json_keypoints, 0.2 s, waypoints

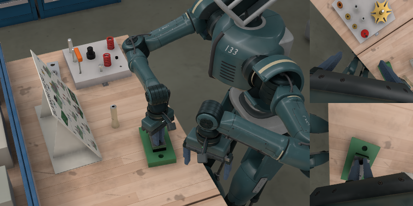R 374 54 72, 0 1 -100, 91 41 1, 12. L 338 360 244, -1 -2 -100, 66 -75 1, 110. Base. Camera 769 1204 1343, -24 -70 -67, -94 34 -3
{"right": {"points": [373.1, 53.3, 191.7, 359.0, 47.5, 71.6, 388.2, 60.8, 71.8]}, "left": {"points": [338.5, 362.2, 363.8, 380.6, 311.2, 244.4, 295.1, 409.1, 243.2]}, "base": [0.0, 0.0, 0.000]}

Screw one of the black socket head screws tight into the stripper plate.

{"right": {"points": [374.3, 53.7, 190.7, 360.4, 51.7, 70.7, 387.8, 58.3, 70.7]}, "left": {"points": [338.4, 362.2, 363.9, 380.5, 311.2, 244.5, 295.0, 409.1, 243.3]}, "base": [0.1, 0.0, 0.000]}
